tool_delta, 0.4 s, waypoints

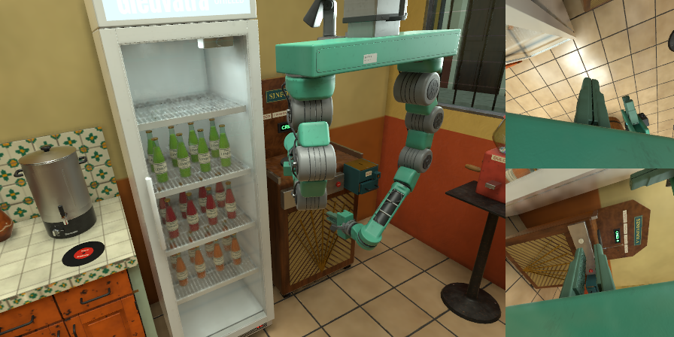R 289 801 1248, -47 9 88, -4 -100 8, 16. L 158 705 1335, 1 99 11, 99 0 -14, 0. Base. Camera 1760, -3 40 92, 100 7 0

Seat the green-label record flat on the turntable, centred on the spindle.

R501500500 L499499500 B502470500
